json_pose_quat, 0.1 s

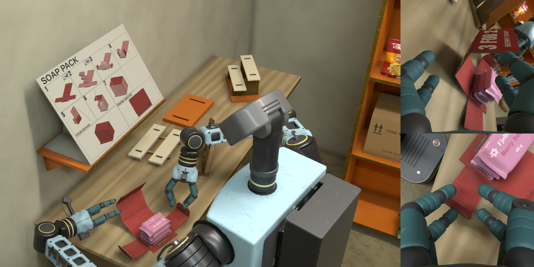R 414 -95 875, -9 42 -91, 82 54 17, 25, tips 19 -21 131, 19 21 131, -19 21 131, -19 -21 131. L 552 99 893, -3 -96 -29, -66 -20 72, 80, tips 19 48 131, 19 -48 131, -19 -48 131, -19 48 131. Base. Camera -372 734 2021, 51 -61 -60, -77 -64 -1
{"right": {"position": [0.414, -0.095, 0.875], "rotation": [0.137, -0.448, -0.867, -0.169], "gripper": 0.025, "thumb": [0.019, -0.021, 0.131], "index": [0.019, 0.021, 0.131], "middle": [-0.019, 0.021, 0.131], "ring": [-0.019, -0.021, 0.131]}, "left": {"position": [0.552, 0.099, 0.893], "rotation": [0.562, 0.748, -0.292, 0.199], "gripper": 0.080, "thumb": [0.019, 0.048, 0.131], "index": [0.019, -0.048, 0.131], "middle": [-0.019, -0.048, 0.131], "ring": [-0.019, 0.048, 0.131]}, "base": [0.000, 0.000, 0.000]}

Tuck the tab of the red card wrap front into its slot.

{"right": {"position": [0.415, -0.081, 0.871], "rotation": [0.179, -0.579, -0.768, -0.208], "gripper": 0.026, "index": [0.019, 0.020, 0.131]}, "left": {"position": [0.557, 0.101, 0.886], "rotation": [0.595, 0.777, -0.180, 0.100], "gripper": 0.094, "thumb": [0.019, 0.056, 0.131], "index": [0.019, -0.056, 0.131], "middle": [-0.019, -0.056, 0.131], "ring": [-0.019, 0.056, 0.131]}}
